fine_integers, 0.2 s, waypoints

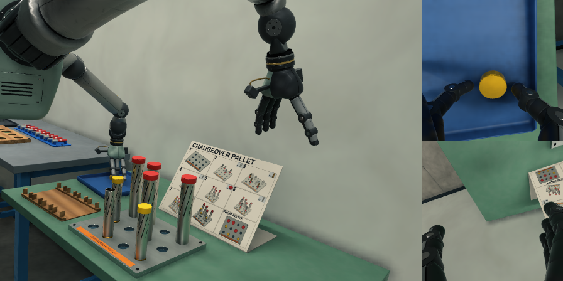R 563 -424 426, 35 0 -94, 1 100 0, 126, tips 0 -75 145, 23 74 147, 0 74 147, -23 74 147. L 523 555 27, -1 2 -100, 10 99 2, 51, tips 0 35 145, 23 -100 132, 0 -33 146, -23 -102 129. Base. Camera -34 -964 524, 57 80 -18, 82 -56 12
56271,-42434,42578,90,27863,28,12610,0,-7533,14508,2303,7366,14673,0,7366,14673,-2303,7366,14673,52336,55517,2736,-1547,-31292,-261,5055,0,3510,14471,2303,-9973,13173,0,-3315,14616,-2303,-10245,12899,0,0,0

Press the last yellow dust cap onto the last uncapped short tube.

56220,-42443,42599,93,27856,47,12610,0,-7528,14510,2303,7361,14675,0,7361,14675,-2303,7361,14675,52403,55442,2277,-1552,-31317,-266,3988,0,2859,14471,2303,-10275,12872,0,-2661,14616,-2303,-10253,12890,-8,-24,-4
